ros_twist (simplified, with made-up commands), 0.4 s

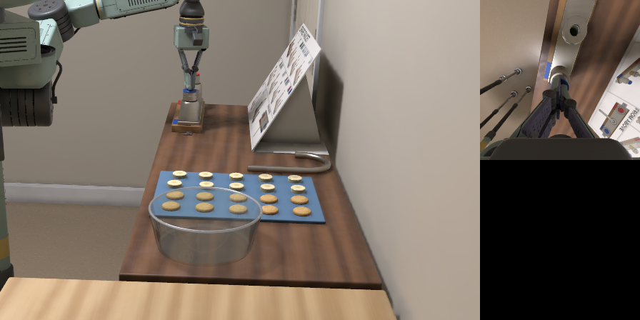R 730 138 131, 0 0 -100, 93 -37 0, 0. Base. Camera -299 -1388 558, 59 74 -33, 79 -61 5

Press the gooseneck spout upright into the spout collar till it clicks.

twist: {linear: {x: -0.024, y: -0.121, z: 0.050}, angular: {x: -0.01, y: 0.00, z: 0.29}}
gripper: {position: 0.040}
cmd_vel: {linear: {x: 0.000, y: 0.000}, angular: {z: 0.000}}
